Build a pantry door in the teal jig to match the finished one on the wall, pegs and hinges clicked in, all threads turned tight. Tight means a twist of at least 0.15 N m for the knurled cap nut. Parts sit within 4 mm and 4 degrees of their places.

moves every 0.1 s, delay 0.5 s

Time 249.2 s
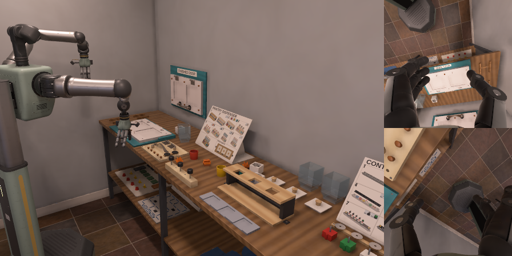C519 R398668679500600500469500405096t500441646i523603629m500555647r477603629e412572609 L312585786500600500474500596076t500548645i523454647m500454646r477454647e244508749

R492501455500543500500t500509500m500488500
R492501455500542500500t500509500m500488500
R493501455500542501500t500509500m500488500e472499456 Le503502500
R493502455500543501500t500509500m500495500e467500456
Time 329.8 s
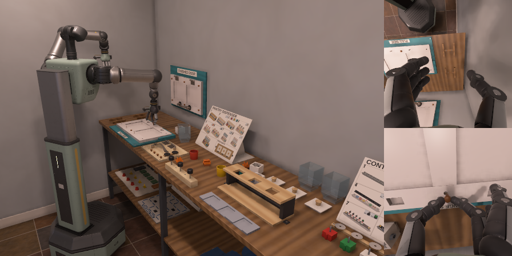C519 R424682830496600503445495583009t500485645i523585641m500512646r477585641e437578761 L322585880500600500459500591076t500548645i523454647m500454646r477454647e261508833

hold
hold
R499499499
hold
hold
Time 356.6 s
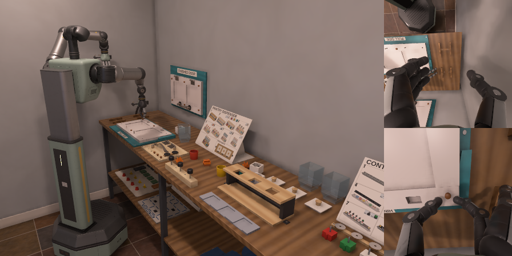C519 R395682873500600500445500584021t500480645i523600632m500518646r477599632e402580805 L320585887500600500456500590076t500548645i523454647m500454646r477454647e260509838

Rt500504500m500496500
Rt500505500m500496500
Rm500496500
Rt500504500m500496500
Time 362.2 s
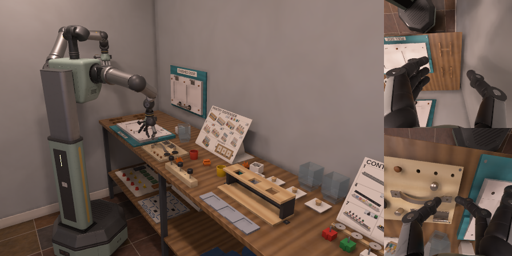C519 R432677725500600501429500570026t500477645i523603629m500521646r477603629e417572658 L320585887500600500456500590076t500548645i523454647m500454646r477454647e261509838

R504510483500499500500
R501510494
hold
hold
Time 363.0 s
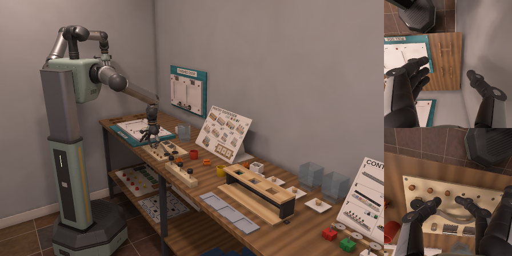C519 R439682698500600500426500567026t500477645i523603629m500521646r477603629e401569648 L320585887500600500456500590076t500548645i523454647m500454646r477454647e261509838

R498499500
hold
hold
R499499500
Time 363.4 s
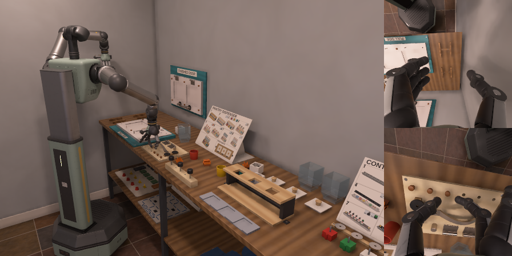C519 R439682698500600500426500567026t500477645i523603629m500521646r477603629e401569648 L320585887500600500456500590076t500548645i523454647m500454646r477454647e261509838

hold
R499501500
R500507501
R502513503e508509504
R502515503e508510504
R500514501e505510503
R499513500e504508502
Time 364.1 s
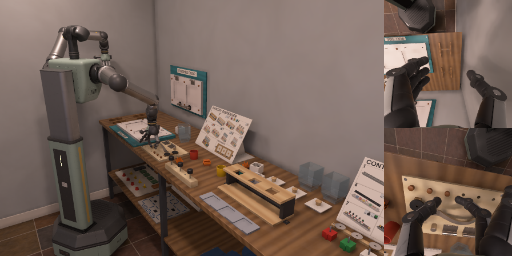C519 R439682698500600500426500567026t500477645i523603629m500521646r477603629e401569649 L320585887500600500456500590076t500548645i523454647m500454646r477454647e261509838

R498511500
R499506499
hold
Rt500499500
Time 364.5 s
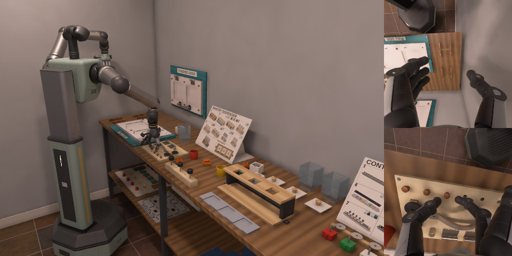C519 R440688699500600500426500567026t500477645i523603629m500521646r477603629e404572650 L320585887500600500456500590076t500548645i523454647m500454646r477454647e261509838

hold
Rt500501500m500499500
R497500499t500504500m500496500
hold
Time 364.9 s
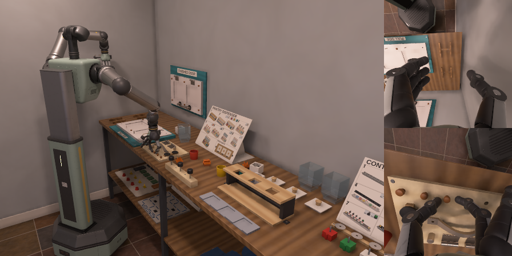C519 R440691699500600500426500567026t500478645i523603629m500521646r477603629e405574651 L320585887500600500456500590076t500548645i523454647m500454646r477454647e261509838

Rm500496500
Rt500504500m500496500
Rt500504500m500496500
Rt500504500m500496500
Rt500504500m500496500
Rt500504500m500496500
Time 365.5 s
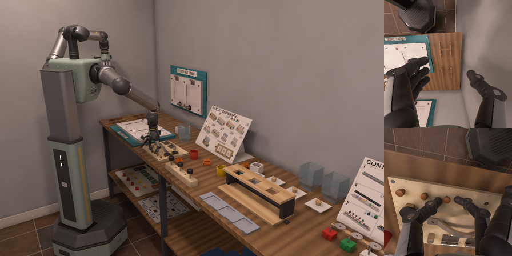C519 R440691699500600500426500567021t500480645i523603629m500518646r477603629e405574650 L320585887500600500456500590076t500548645i523454647m500454646r477454647e261509838

Rt500504500m500496500
Rt500501500m500499500
Rt500504499i500498501m500494498r500498502
Rt500507497i500494505m500489495r500494505
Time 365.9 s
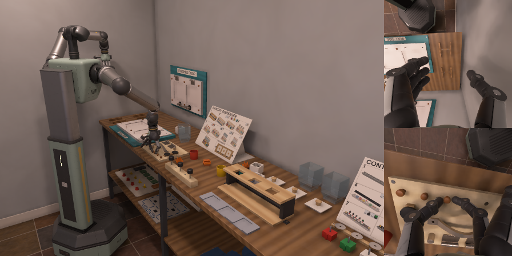C519 R439691699500600500426500567014t500483645i523603629m500514646r477603629e405574650 L320585887500600500456500590076t500548645i523454647m500454646r477454647e261509838

Rt500510496i500494505m500486494
Ri500494505r500494505
Ri500494505r500494505
Ri500493505r500494505
Ri500493504r500493505
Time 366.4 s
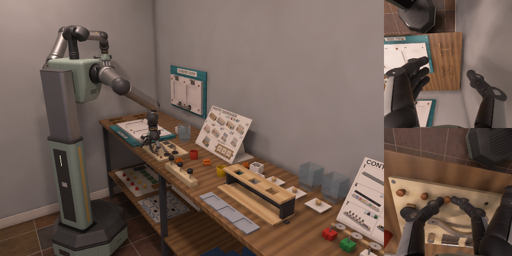C519 R439691699500600500426500567011t500483645i523601630m500512647r477602629e405574650 L320585887500600500456500590076t500548645i523454647m500454646r477454647e261509838

R498498500i500493504
R498491500i500493504
R498482500i500493504r500496502
R497475500i500493504r500496502
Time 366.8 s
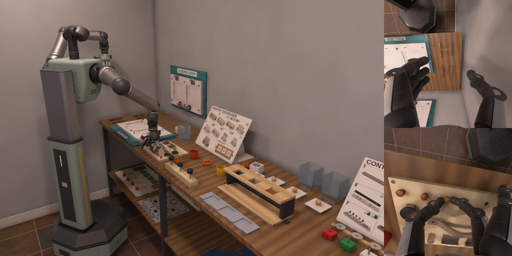C519 R439691699500600500426500567009t500484644i523595635m500511646r477596635e405574650 L320585887500600500456500590076t500548645i523454647m500454646r477454647e261509838

R496472503t500509497i500493504r500496503e493490495
R490478514500501500500r500495503
R483487526
R478494537500502500500r500501499
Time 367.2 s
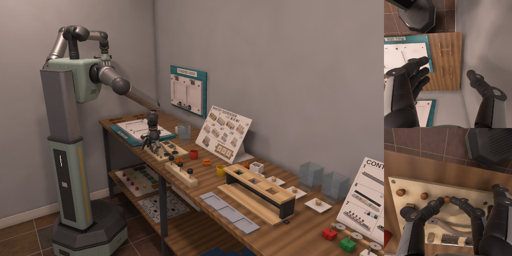C519 R439689699500600500426500567009t500485644i523586641m500511646r477589640e404572650 L320585887500600500456500590076t500548645i523454647m500454646r477454647e261509838

R474497544m500487494r500501499e528509516
R471499546500502501500r500500499e535511521
R471499546500503501500e542509530
R471498546500503500500r500497501e547507538
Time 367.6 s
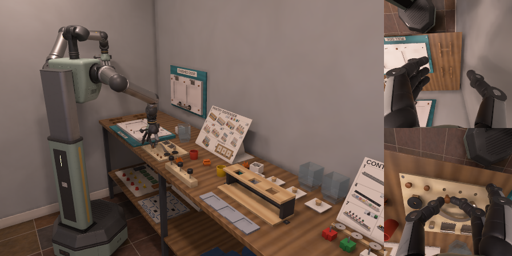C519 R436679703500600500426500568009t500485644i523579645m500511646r477584643e404569650 L320585887500600500456500590076t500548645i523454647m500454646r477454647e261509838

R471498546500502500500r500495502e550505548
R472498545500502501500e552498561
R472499545500503501500
R470499546500503501500
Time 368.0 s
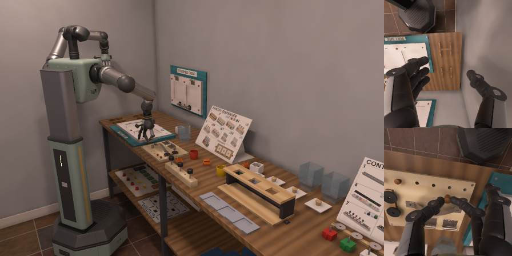C519 R427678720500600500428500569009t500485645i523578645m500511646r477583643e413572656 L320585887500600500456500590076t500548645i523454647m500454646r477454647e261509838

R471498547501503500500
R471498546
R471498545500502500500
R471499546500503501500
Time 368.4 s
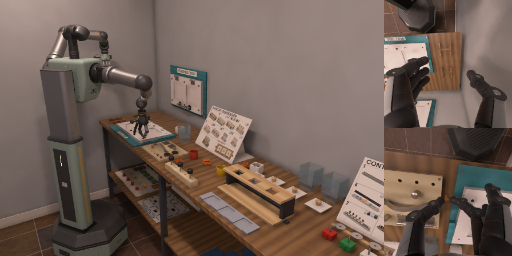C519 R416678740500600500430500572009t500485645i523578645m500511646r477579644e435573677 L320585887500600500456500590076t500548645i523454647m500454646r477454647e261508839

R471499546500503501500
R471498546500502500500
R472498546501502500500e483496568
R472499546501503500500e481492562
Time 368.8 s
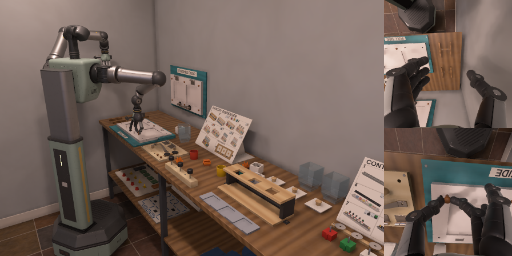C519 R402678763500600501433500575009t500485645i523578645m500511646r477578645e451574723 L320585887500600500456500590076t500548645i523454647m500454646r477454647e261509838

R472498546
R472498546500502500500
R472499545500503500500
R472499545
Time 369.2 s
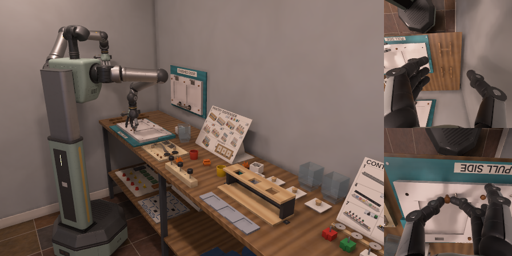C519 R391678781500600500436500577009t500485645i523578645m500511646r477578645e448575747 L320585887500600500456500590076t500548645i523454647m500454646r477454647e261508838

R473498545501502500500e470501537
R473498546501503501500e468499535
R473499546
R473499546500502500500
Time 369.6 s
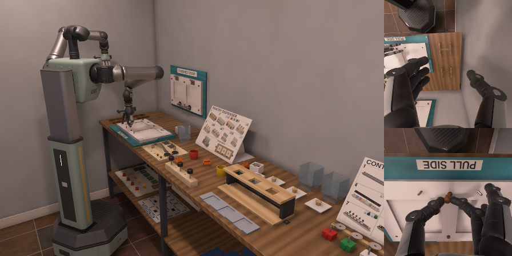C519 R378677804500600500439500580009t500485645i523578645m500511646r477578645e435574777 L320585887500600500456500590076t500548645i523454647m500454646r477454647e260508838

R473499545501502500500
R476502538501502500500
R481505531501502500500
R488509519
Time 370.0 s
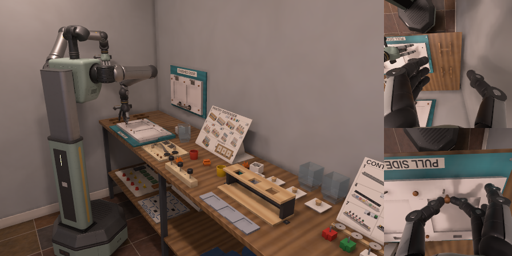C519 R366677825499600501442499582009t500485645i523578645m500511646r477578645e422574792 L320585887500600500456500590076t500548645i523454647m500454646r477454647e260509838

R495511508
R499508502
hold
hold
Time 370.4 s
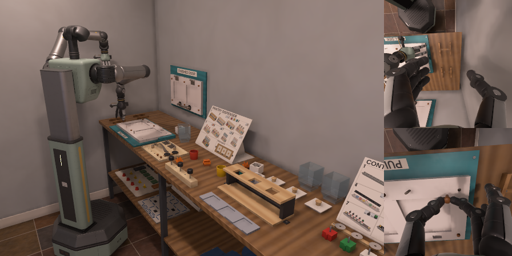C519 R355678843500600501445499583009t500485645i523578645m500511646r477578645e407576803 L320585887500600500456500590076t500548645i523454647m500454646r477454647e260509838

hold
hold
hold
R501499498
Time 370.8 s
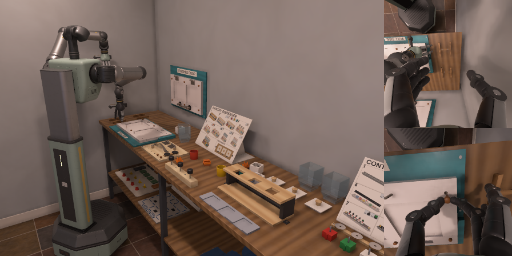C519 R353681848500600501445499584009t500485645i523578645m500511646r477578645e404578804 L320585887500600500456500590076t500548645i523454647m500454646r477454647e260509838

hold
R501499498
hold
hold
hold
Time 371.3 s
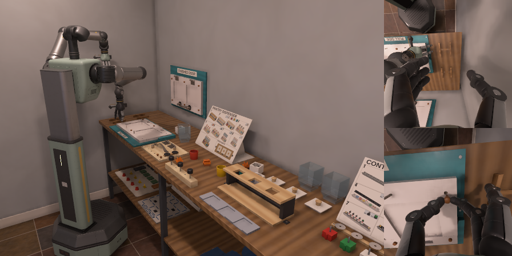C519 R353681848500600501445499584009t500485645i523578645m500511646r477578645e404578804 L320585887500600500456500590076t500548645i523454647m500454646r477454647e260509838

R499502498499500500500
R499505497498500499500
R499505497
R500503498
hold
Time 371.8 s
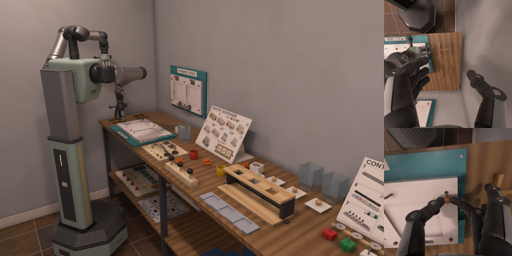C519 R353681847500600502445498584009t500485645i523578645m500511646r477578645e405578804 L320585887500600500456500590076t500548645i523454647m500454646r477454647e260509838

R501502499 L500499498
R500503499
R500503498e498499501
R500502498
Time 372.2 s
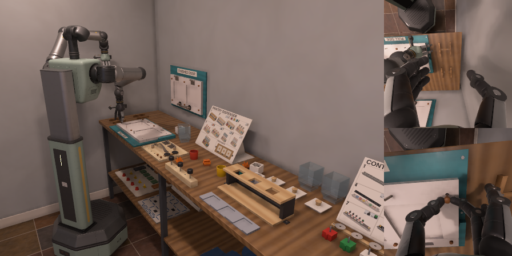C519 R353683847500600500445501584009t500485645i523578645m500511646r477578645e403580804 L320585887500600500456500590076t500548645i523454647m500454646r477454647e260509838

hold
hold
R500499499
hold
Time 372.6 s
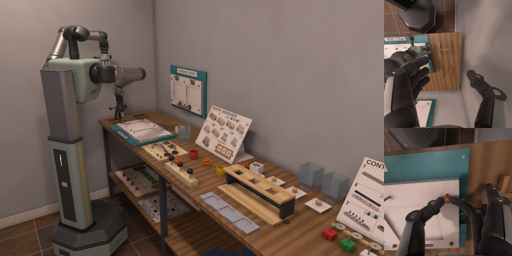C519 R353685847500600500445501584009t500485645i523578645m500511646r477578645e403580805 L320585887500600500456500590076t500548645i523454647m500454646r477454647e260509838

R500500499
R500501499
R500502498
R500502498
